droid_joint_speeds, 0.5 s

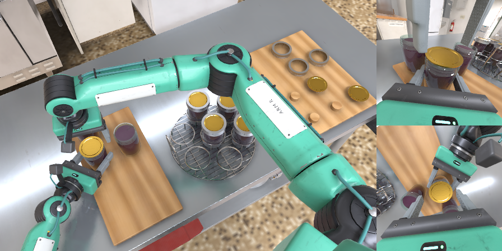R joints 90 22 -87 79 90 -93 90, 670 -83 138, 0 0 -100, 55 84 0, 85. L joints 56 24 -73 85 -72 19 -51, 676 -89 55, 33 -91 -24, -94 -34 0, 65. Torso joints 659. Base. Camera 194 31 882, 35 -38 -86, -75 -66 -2

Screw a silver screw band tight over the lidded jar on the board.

[-0.01, 0.51, 0.08, 0.45, 0.02, -0.07, -0.69, 0.22, -0.05, -0.02, 0.03, -0.03, 0.02, 0.02, -0.07, 0.55, 0.020, 0.000, 0.000, 0.000]
